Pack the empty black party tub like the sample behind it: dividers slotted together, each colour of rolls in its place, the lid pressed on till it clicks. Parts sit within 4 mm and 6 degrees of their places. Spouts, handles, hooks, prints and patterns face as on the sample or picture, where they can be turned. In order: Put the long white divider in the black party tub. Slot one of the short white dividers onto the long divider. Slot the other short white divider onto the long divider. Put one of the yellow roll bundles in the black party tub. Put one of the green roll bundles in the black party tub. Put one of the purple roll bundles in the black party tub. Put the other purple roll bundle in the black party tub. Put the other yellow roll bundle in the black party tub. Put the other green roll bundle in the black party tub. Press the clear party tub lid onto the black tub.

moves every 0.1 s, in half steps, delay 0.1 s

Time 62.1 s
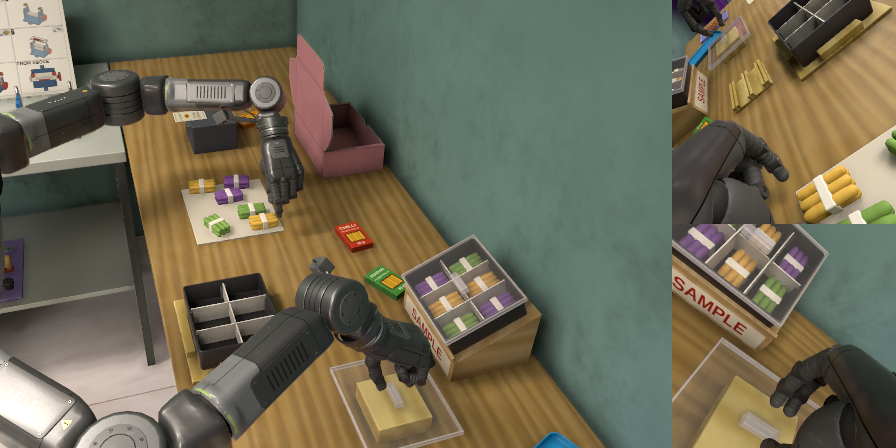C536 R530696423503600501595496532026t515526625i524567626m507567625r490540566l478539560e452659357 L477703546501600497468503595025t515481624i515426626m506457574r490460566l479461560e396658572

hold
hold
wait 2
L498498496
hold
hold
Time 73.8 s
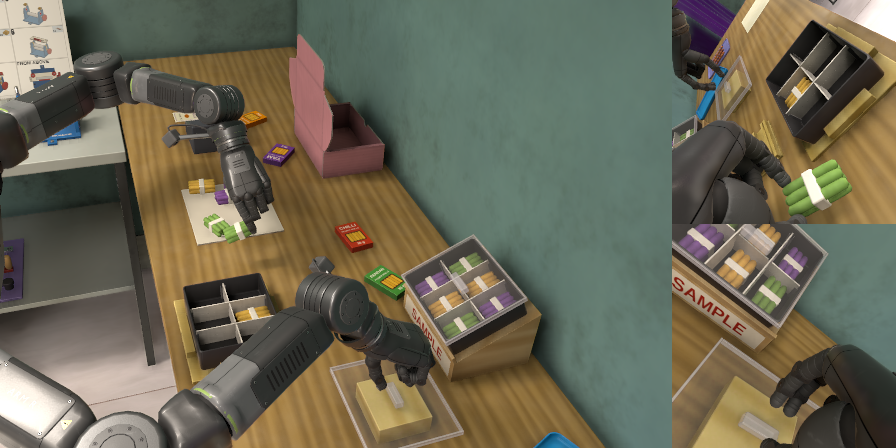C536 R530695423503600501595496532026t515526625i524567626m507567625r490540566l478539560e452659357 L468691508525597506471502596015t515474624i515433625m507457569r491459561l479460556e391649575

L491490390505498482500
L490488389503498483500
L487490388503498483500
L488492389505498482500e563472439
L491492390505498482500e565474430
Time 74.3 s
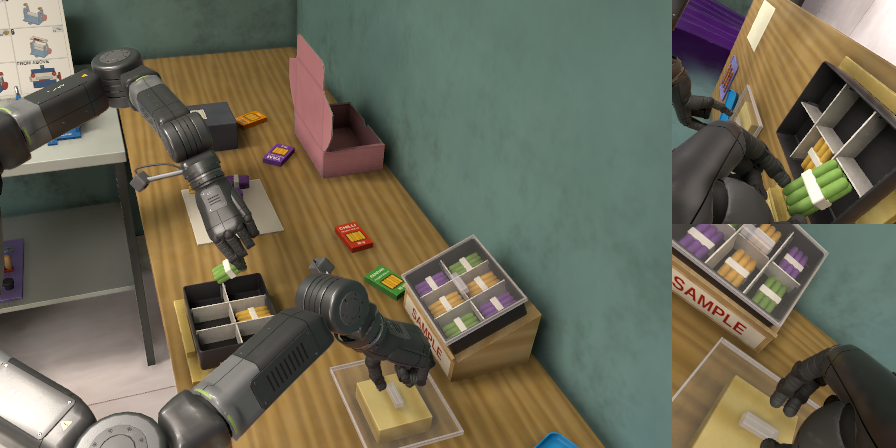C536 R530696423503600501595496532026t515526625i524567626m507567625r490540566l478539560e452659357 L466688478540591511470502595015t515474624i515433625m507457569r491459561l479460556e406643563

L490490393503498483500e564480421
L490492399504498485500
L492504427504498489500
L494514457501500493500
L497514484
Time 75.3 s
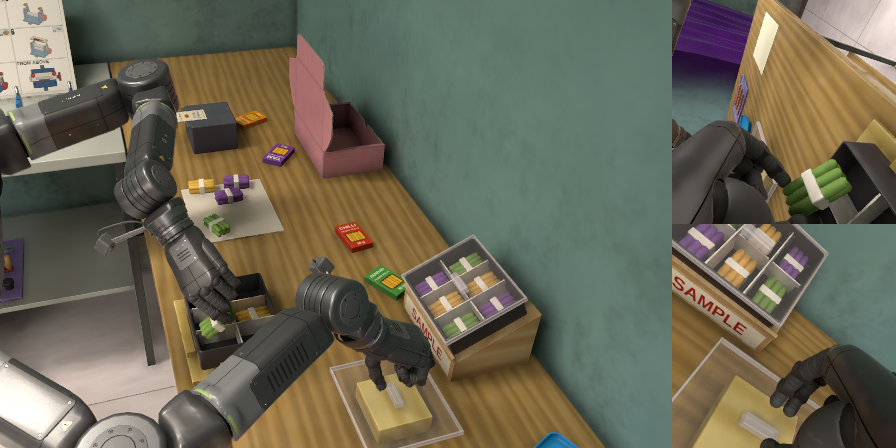C536 R530696423503600501595496532026t515526625i524567626m507567625r490540566l478539560e452659357 L464690452551585515469502595014t515474624i515433625m507457569r491459561l479460556e419641545

hold
L497498503
hold
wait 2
L498512501499500503500
L498528501497498508500
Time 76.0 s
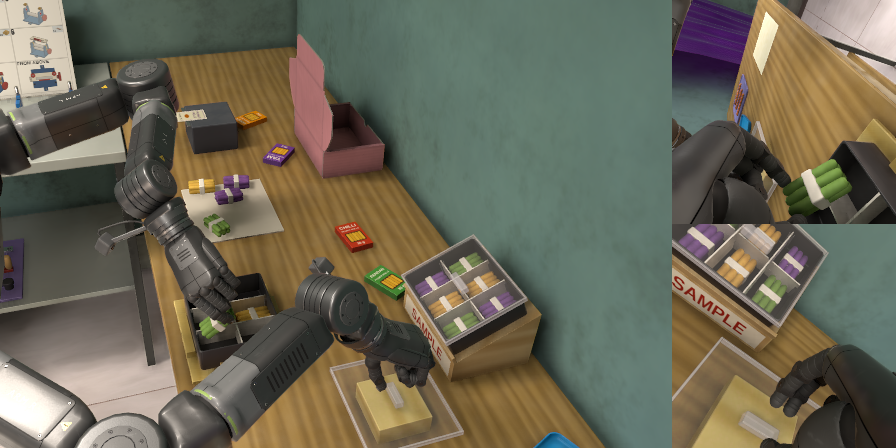C536 R530696423503600501595496532026t515526625i524567626m507567625r490540566l478539560e452659357 L464690452551585515469502595014t515474624i515433625m507457569r491459561l479460556e419642545

L496536502497498508500
L496534502499500507500
L494528501
L493522499t500498500l500500499
L493512499t500499500i500501500l500500499
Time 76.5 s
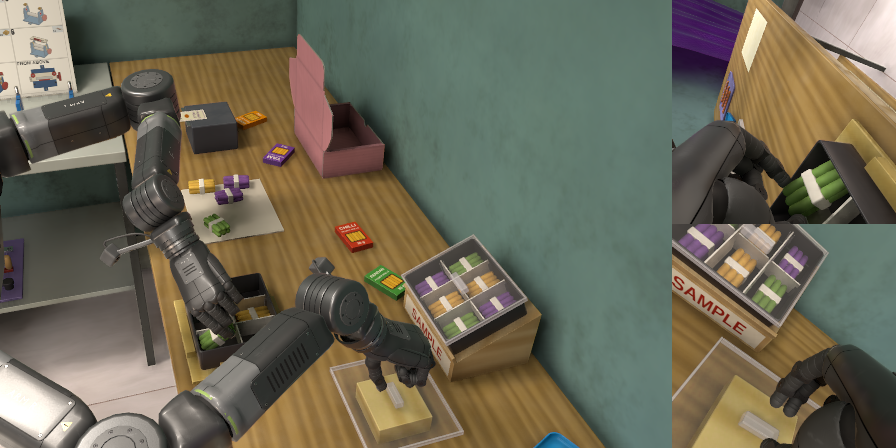C536 R530696423503600501595496532026t515526625i524567626m507567625r490540566l478539560e452659357 L463699452546588514468501595014t515474624i515433625m507457569r491459561l479460556e420648545

L496506502t500501500i500499500l500500501
L498500501t500501500i500498500l500500501
L498496501t500502500i500498500
L498494501t500502500i500498500
L496494502t500502500
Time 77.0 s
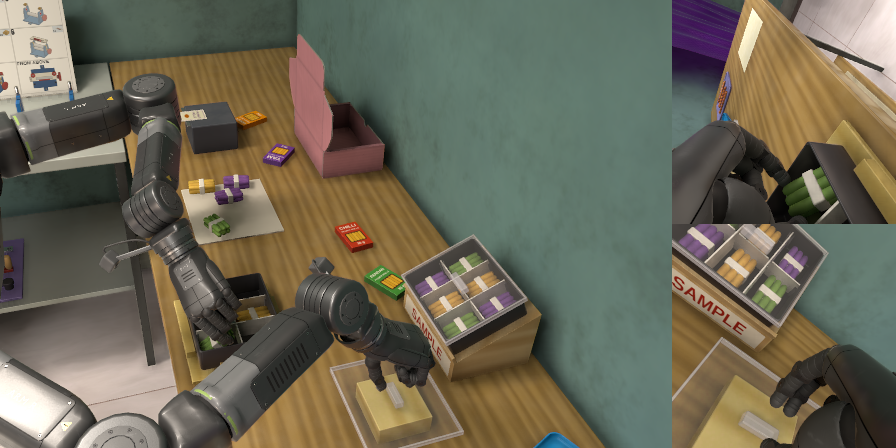C536 R530696423503600501595496532026t515526625i524567626m507567625r490540566l478539560e452659357 L463700452546588514468501595017t515476624i515430625m506457569r491459561l478460556e420648545

Li500498500m500500502r500500502l500500501
L498496501t500502500i500498500m500500504l500500502
Lm500500504l501501502
Lm500500503r500500502l501501502
L497498503t501502500i500498500
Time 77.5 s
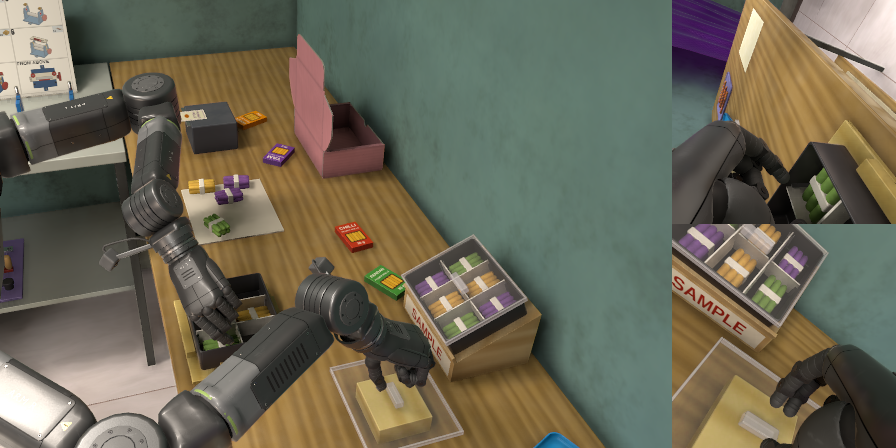C536 R530696423503600501595496532026t515526625i524567626m507567625r490540566l478539560e452659357 L463700452546588514468501595021t515478624i515428625m506457573r491459563l479461558e420648545

L491498510501498506500r499500502l500500501
L484500518504496514500t500502500e495482504
L480502524507494516500r500501501e495474502
L479506527508494518500r500501501e495486504
L484514518504496514500m500500501e497500503
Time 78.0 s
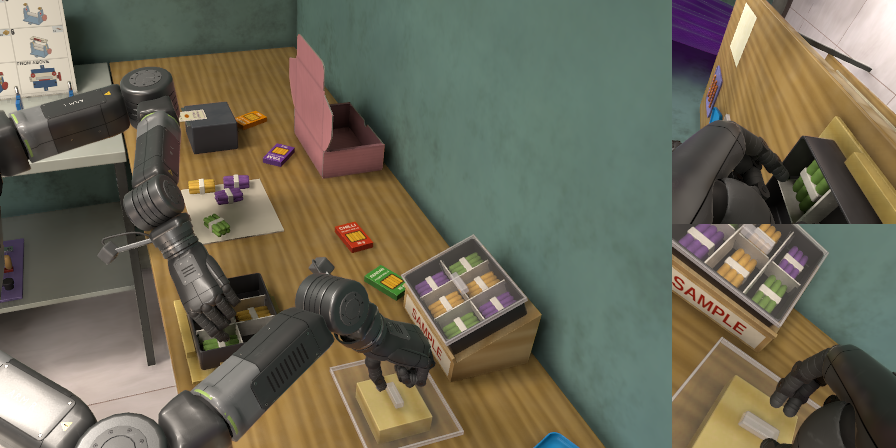C536 R530696423503600501595496532026t515526625i524567626m507567625r490540566l478539560e452659357 L460701456537591519465495594024t515481624i515426625m506457574r490460565l478461559e419645546

L492518508
L494512501
L490504498
hold
L496500500
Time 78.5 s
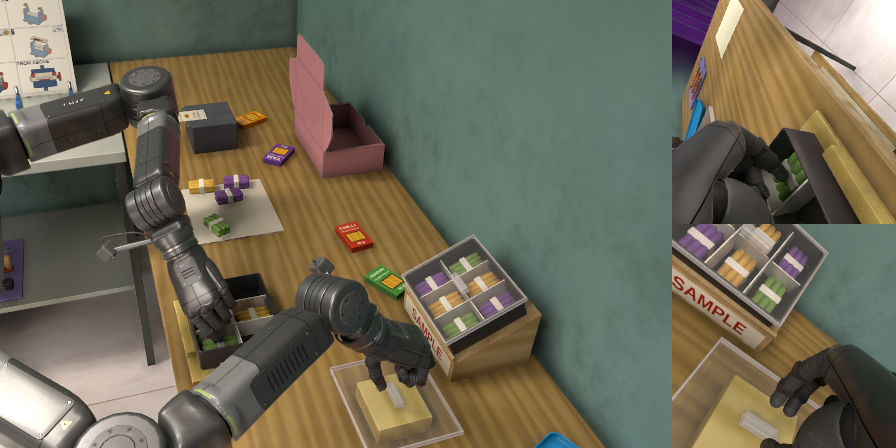C536 R530696423503600501595496532026t515526625i524567626m507567625r490540566l478539560e452659357 L458704457533592520465492593024t515481624i515426625m506457574r490460566l478461559e419646547

hold
Li500499501
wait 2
L498478501
L498456505
L499440527501500502500
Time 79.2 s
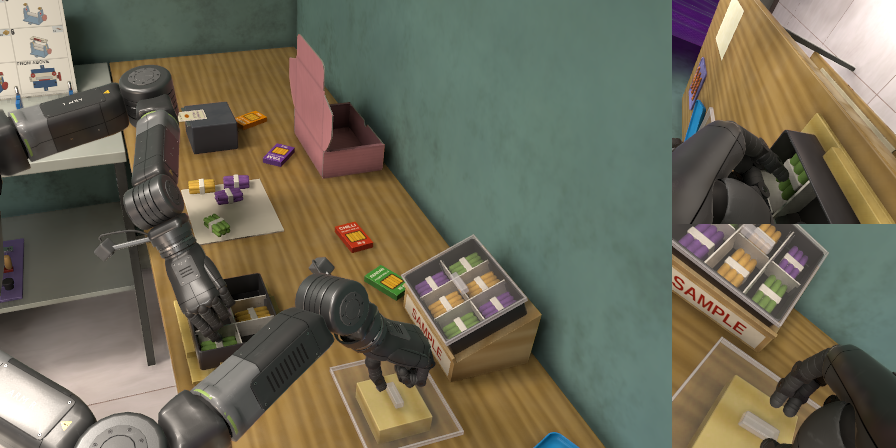C536 R530696423503600501595496532026t515526625i524567626m507567625r490540566l478539560e452659357 L458700457533592520465492593025t515481624i515425626m507457574r490460566l478461559e418643547

L497446556498502505500
L498468584496504506500
L500492603494504507500i500501499
L500502609495504509500
L499504610495506509500e428520569
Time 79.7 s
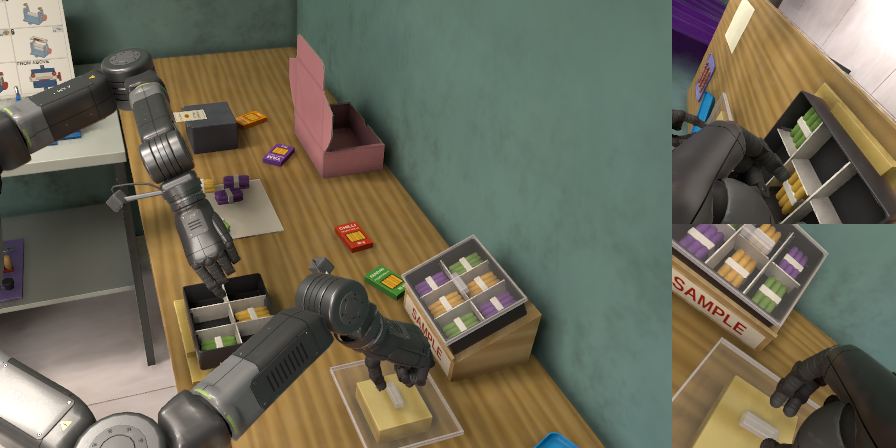C536 R530696423503600501595496532026t515526625i524567626m507567625r490540566l478539560e452659357 L458693479528595516468493594024t515481624i515426625m507457574r490460566l478461559e404644564

L499504610495506509500
L500504609495504509500
L500504609496504511500
L500504609496506511500
L499506612495506509500e449518527
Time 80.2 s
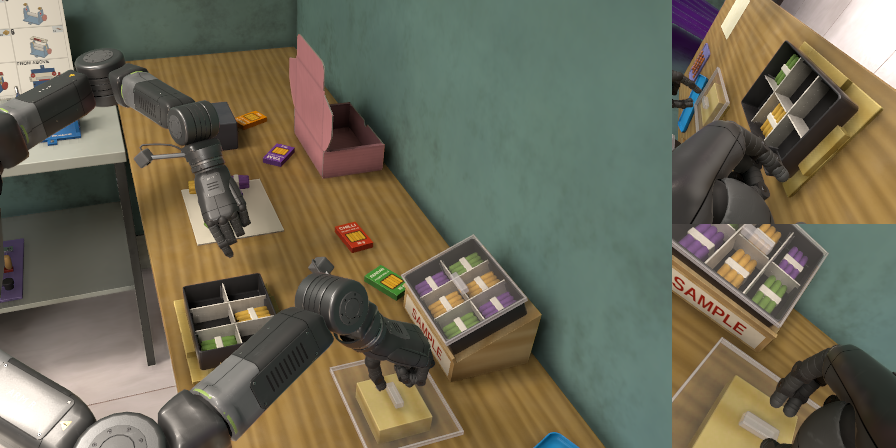C536 R530696423503600501595496532026t515526625i524567626m507567625r490540566l478539560e452659357 L458695508520597510473495596024t515481624i515426625m507457574r490460566l478461559e387651578

L500506609495506509500e455514522
L500504609495506509500e465512515
L500504607497506508500e476512511
L500504609497504508500e485510506
L500504609495504509500e495508502
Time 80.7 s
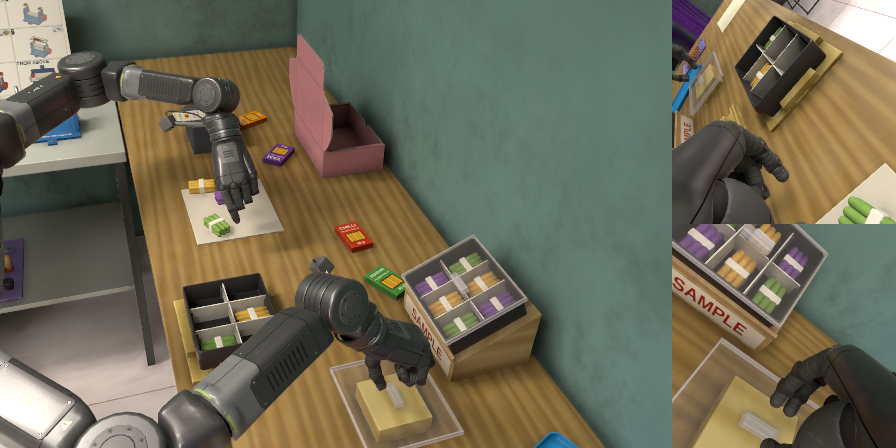C536 R529696423503600501595496532026t515526625i524567626m507567625r490540566l478539560e452660357 L459697537513599505478498597024t515481624i515426625m507457574r490460566l478461559e377654582

L500504609495506509500e504506498
L500506607495506509500e511504495
L500504607497506508500
L501504607498504510500
L502506604498504510500
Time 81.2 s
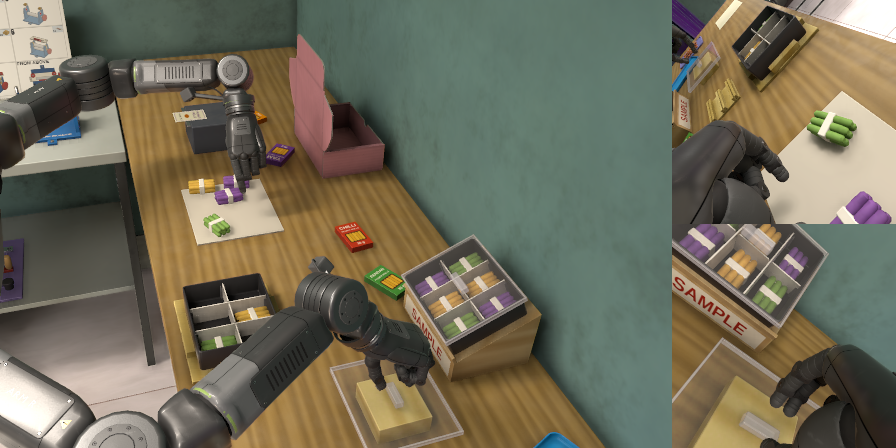C536 R529696423503600501595496532026t515526625i524567626m507567625r490540566l478539560e452659357 L459698566505600499483502598024t515481624i515426625m507457574r490460566l478461559e381655581

L501508596497504508500
L500516568
L498522540501502502500
L497514519
hold
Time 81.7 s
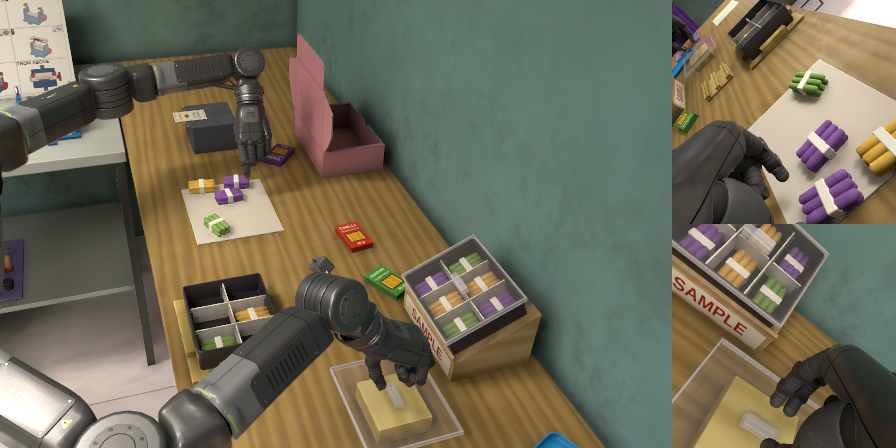C536 R530696423503600501595496532026t515526625i524567626m507567625r490540566l478539560e452659357 L459703582501600497485504599024t515481624i515426625m507457574r490460566l478461559e390657576

L499498498503500501500
hold
L499500498
L499510498
L498522496
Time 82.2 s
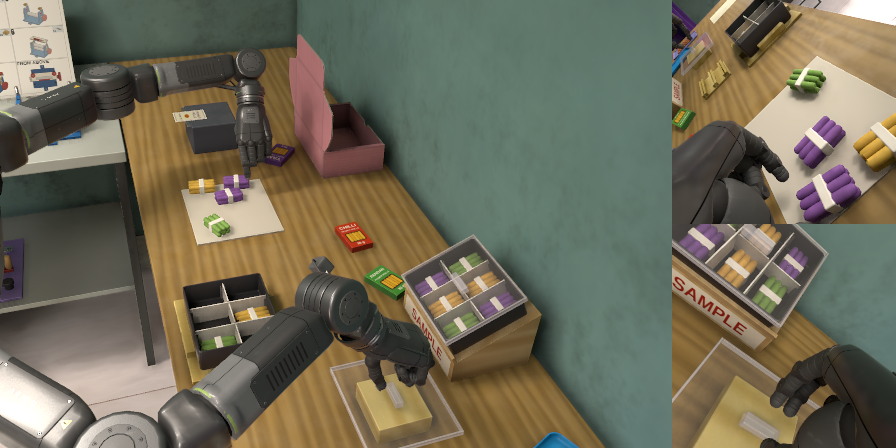C536 R530696423503600501595496532026t515526625i524567626m507567625r490540566l478539560e452659357 L459704582500600498485502599024t515481624i515426625m507457574r490460566l478461559e390657576

L498526496
L499524498t500498500i500502500
L497516499t500496500i500504500
hold
L497498499t500496500i500504500
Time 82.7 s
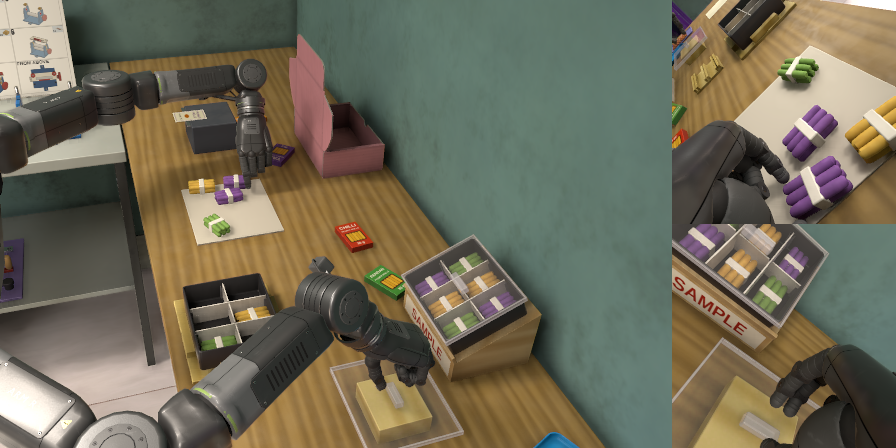C536 R530696423503600501595496532026t515526625i524567626m507567625r490540566l478539560e452659357 L459709582500600498485502599020t515478624i515429625m507457574r490460566l478461559e390660576

Lt500497500i500504500
Lt500497500i500504500
Lt500499500i500501500
Lt500497499i500503499m500500498r500499498l500500499
Lm500500497r500500497l501499498
L498498496t500496499i500504499m500500497r500500497l501500497
Lt500496500m500500497r500500497l501500498
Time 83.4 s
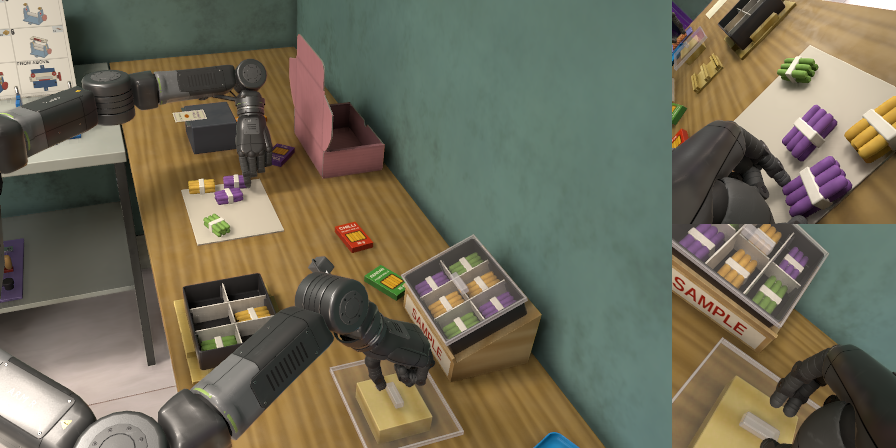C536 R530696423503600501595496532026t515526625i524567626m507567625r490540566l478539560e452659357 L459709582500600498485502599016t515475624i515432625m507457572r490460563l479461557e390660576

Lm500500497r500499498l500499498
hold
Lr500499499
hold
L497484497e503488501
L497462497e503478501
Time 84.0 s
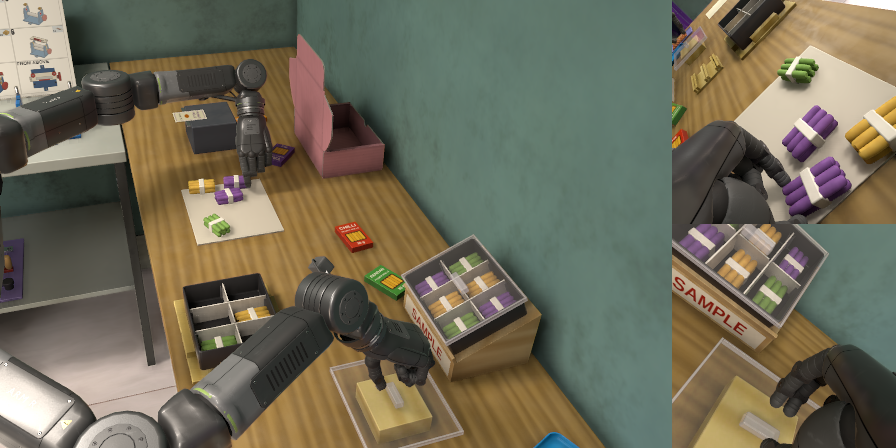C536 R530696423503600501595496532026t515526625i524567626m507567625r490540566l478539560e452659357 L459709582500600498485502599015t515475624i515432625m507457569r490459561l479460555e390659576

L500438489e496472500
L502424471501498497500e490470507
L508432444501498493500e477476512
L512458414501496488500
L514482393502496486500
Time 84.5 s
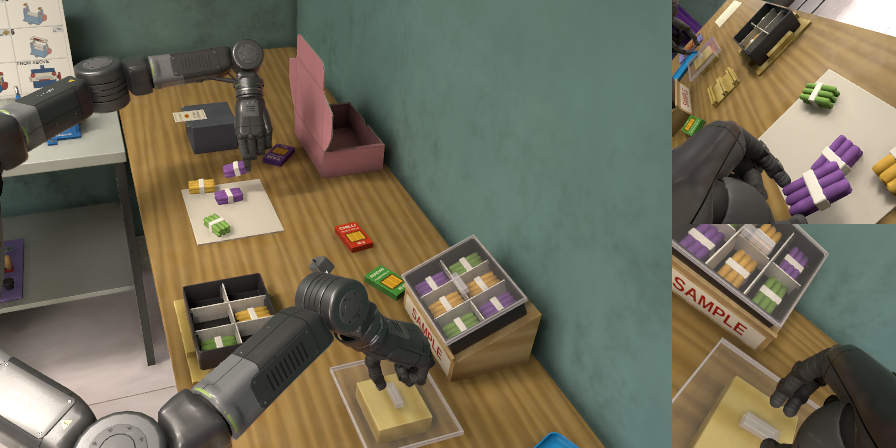C536 R529696423503600501595496532026t515526625i524567626m507567625r490540566l478539560e452659357 L461694573504600499484502599015t515474624i515433625m507457569r490459561l479460555e384653579

L514490389502496486500
L516492388502496486500e489498505
L517492390502494486500e498494501
L517492385502494486500e505496498
L516492388502496486500e515496494
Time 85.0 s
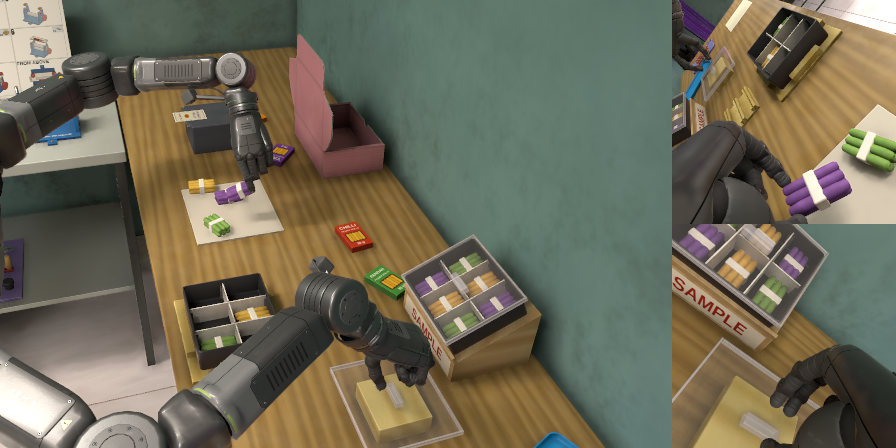C536 R530696423503600501595496532026t515526625i524567626m507567625r490540566l478539560e452659357 L466692544516599502480501598014t515474624i515433625m507457569r490459561l479460555e381653580

L516492388502496486500e524494489
L517490390502496484500e528492485
L516492388503496483500e536492482
L514492389504496485500e544486476
L515494391502496486500e552482468
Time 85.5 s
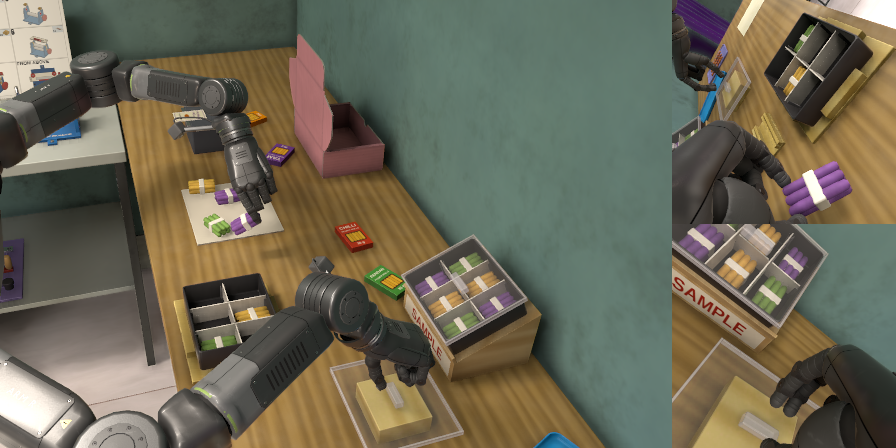C536 R529696423503600501595496532026t515526625i524567626m507567625r490540566l478539560e452659357 L470690515529595507476501597014t515474624i515433625m507457569r490459561l479460555e390650576

L517490390502496486500e555478462
L514492389502496486500e559480456
L513492391502496486500e558476452
L516490392502496484500
L516492392502496486500
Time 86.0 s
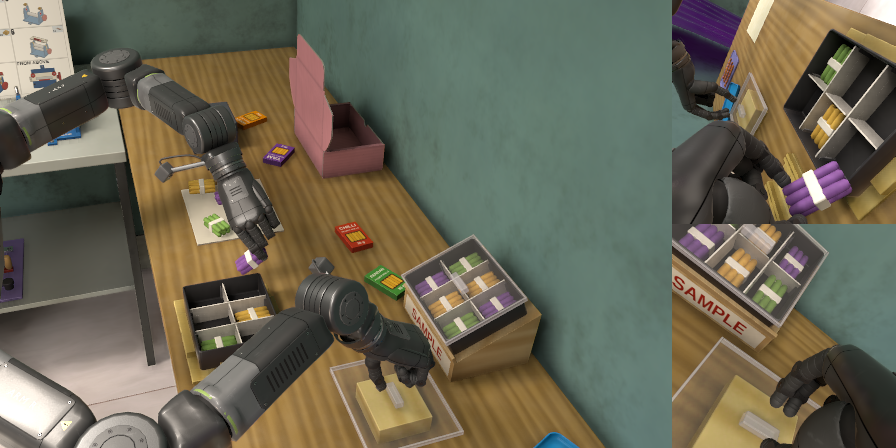C536 R530696423503600501595496532026t515526625i524567626m507567625r490540566l478539560e452659357 L475688485541591510473501596014t515474624i515433625m507457569r490459561l479460555e405643564

L516492392502496486500
L515492397502494486500
L510500415503496488500e547490433
L505512443501498493500e532502453
L502514471500498496500e517508475
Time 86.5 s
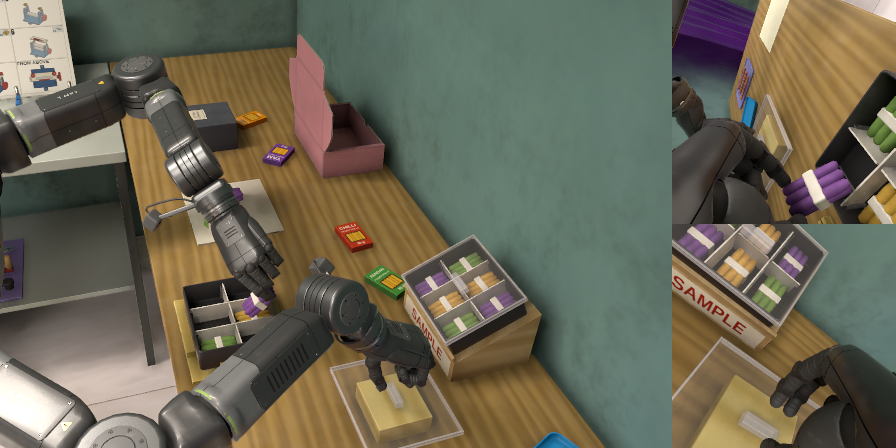C536 R530696423503600501595496532026t515526625i524567626m507567625r490540566l478539560e452659357 L480688460550585515469501595014t515474624i515433625m507457569r490459561l479460555e418641546

hold
L498500501
hold
hold
hold
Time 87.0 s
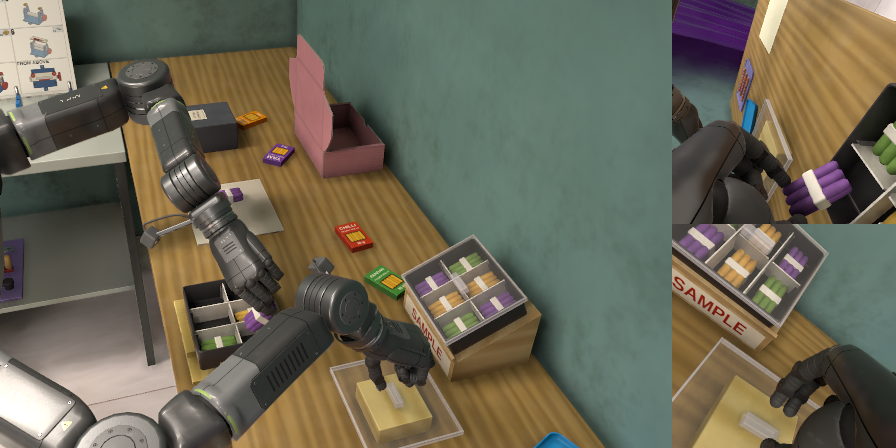C536 R530696423503600501595496532026t515526625i524567626m507567625r490540566l478539560e452659357 L480690457551585515469502595014t515474624i515433625m507457569r490459561l479460555e419642545

hold
L497498503
hold
hold
hold
L498504501498502505500
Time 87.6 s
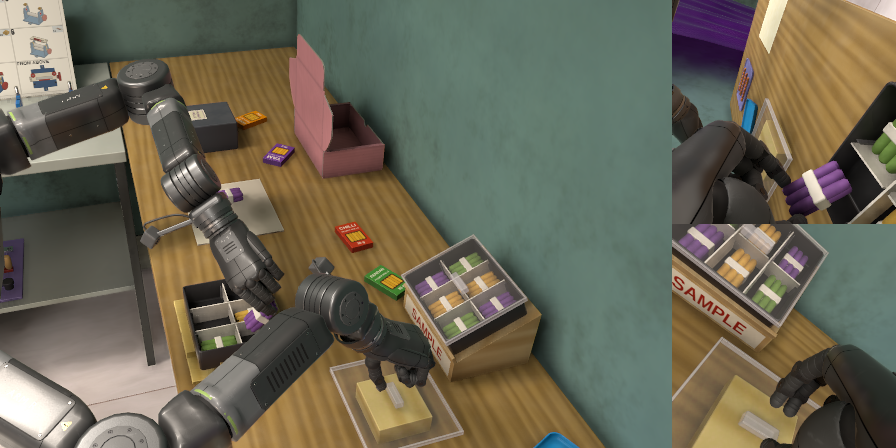C536 R530696423503600501595496532026t515526625i524567626m507567625r490540566l478539560e452659357 L480690457551585515469502595014t515474624i515433625m507457569r490459561l479460555e419642545

L499512503496502511500
L499516503494500516500
L499518503494500516500
L499522503495502513500
L496526502496502511500
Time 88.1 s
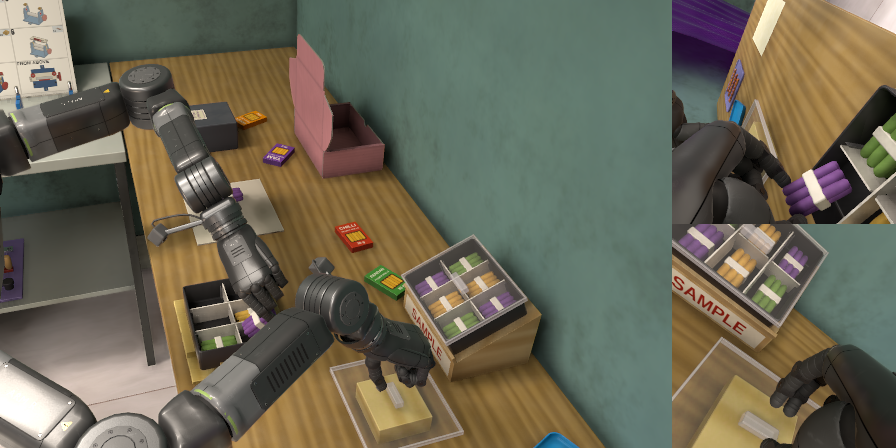C536 R530696423503600501595496532026t515526625i524567626m507567625r490540566l478539560e452659357 L480695458540591511470502595014t515474624i515433625m507457569r490459561l479460555e420645545

L494526501497500508500
L494522501
L496512500t500499500i500501500
L496504500t500501500i500499500
Lt500502500i500498500
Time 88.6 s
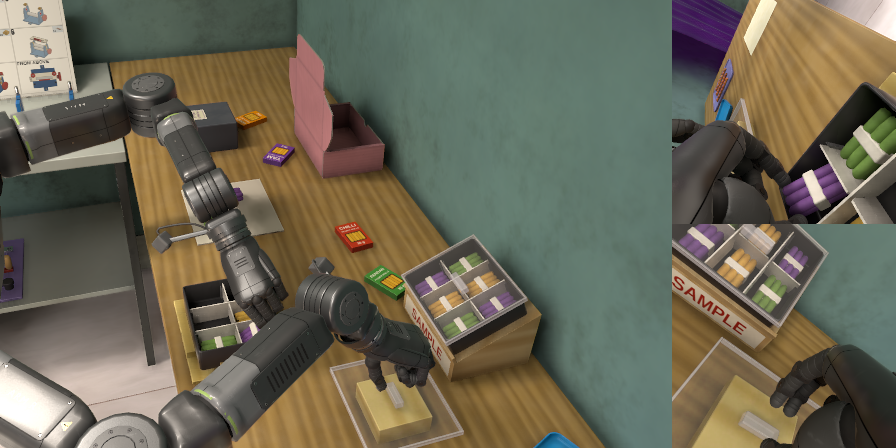C536 R530696423503600501595496532026t515526625i524567626m507567625r490540566l478539560e452659357 L479700457537592510469502595015t515475624i515432625m507457569r490459561l479460555e420648545

Lt500502500i500498500
L499496503t500503500i500497500
L499494503t500503500i500498500m500500501r500500501l500500501
Li500498500m500500503r500500502l500500502
Lm500500504
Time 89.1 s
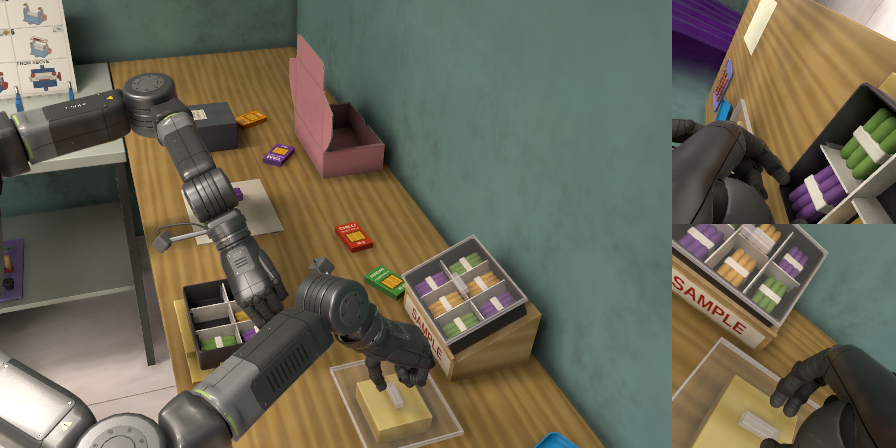C536 R530696423503600501595496532026t515526625i524567626m507567625r490540566l478539560e452659357 L479700457537592510469502595021t515478624i515429625m507457570r490459562l478460556e420648545

Lr500500502l500500502
Lm500500502r500500502
L495496502t500502500i500498500r500500502
L489498509505498502500l500501501e498486501
L481500517511496504500m499499501r500501501
L476506524513494505500r500501501
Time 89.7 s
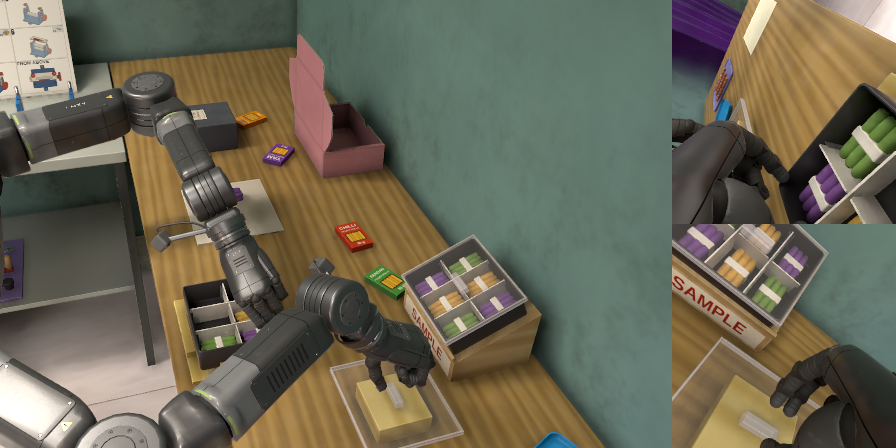C536 R530696423503600501595496532026t515526625i524567626m507567625r490540566l478539560e452659357 L478700459536593512468500595024t515480624i515426625m507457573r490459565l478460559e420646546

L476510524511492506500l501501501
L483514516508494503500
L491518509
L494512501
L492502497
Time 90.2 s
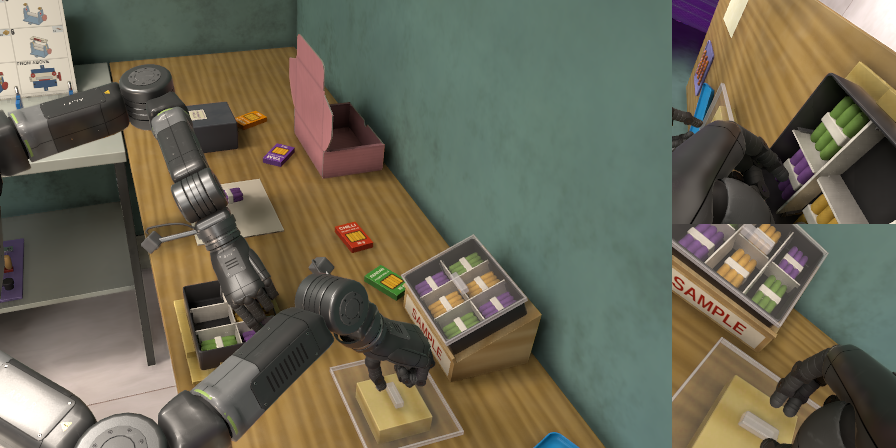C536 R530696423503600501595496532026t515526625i524567626m507567625r490540566l478539560e452659357 L474704463533592520465492593024t515480624i515426625m506456574r490460566l479461560e419645546

L492500497i500500501
hold
hold
hold
L498478501
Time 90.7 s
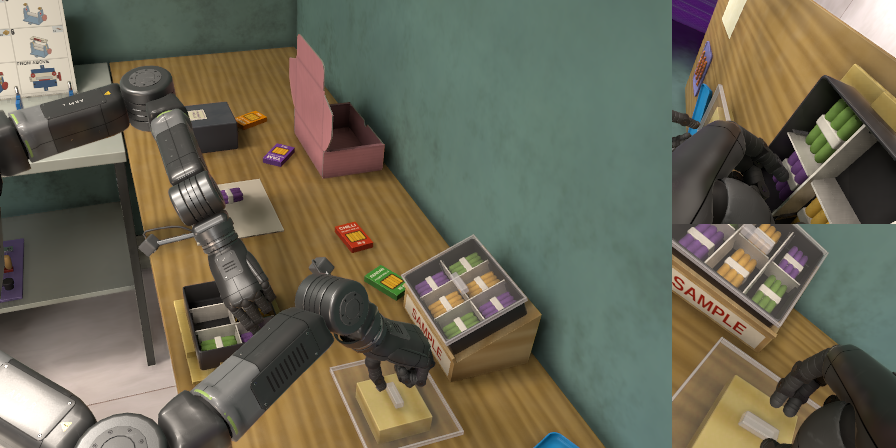C536 R530696423503600501595496532026t515526625i524567626m507567625r490540566l478539560e452659357 L473704462533592520465492593024t515480624i515426626m506456574r490460566l479461560e419646546

L497456503
L495442524498500501500
L489446549497500503500e471478537
L486466576494500507500e457492556
L483490595493498510500e446510570
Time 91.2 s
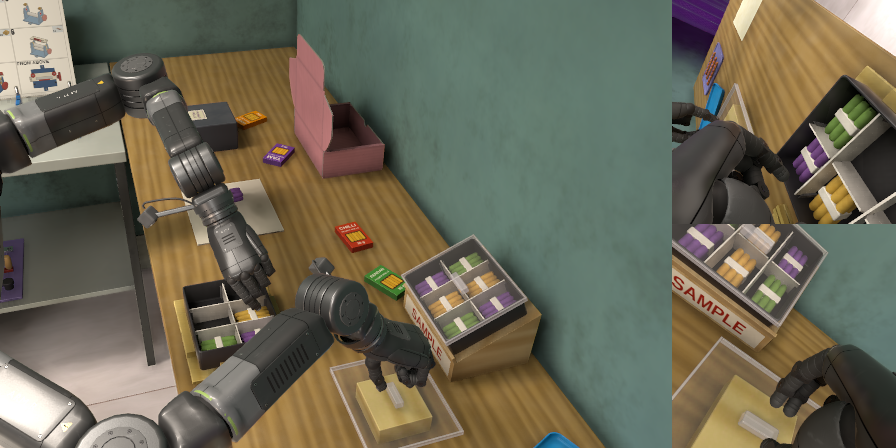C536 R530695423503600501595496532026t515526625i524567626m507567625r490540566l478539560e452659357 L472693472530593518465493593025t515481624i515426626m506456574r490460566l479461560e413641554

L481504605493498510500e440524572
L482506607493498510500e438524567
L483506604493498510500e438524558
L482504602493498510500e436522553
L480506603493498510500e439522545
